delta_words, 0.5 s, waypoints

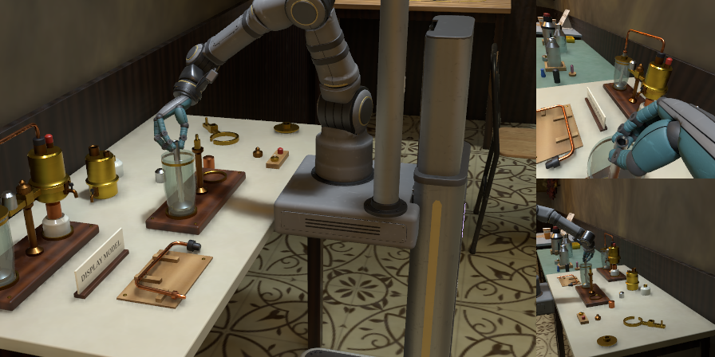R -215 547 1442, 20 82 -53, -93 0 -36, 7, tips 12 28 104, 19 46 105, 5 50 105. Base. Camera 733, -1 40 92, 100 3 0

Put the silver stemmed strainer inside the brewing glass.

R down 3 close 7t501515495i499493497m500492496 B500500500
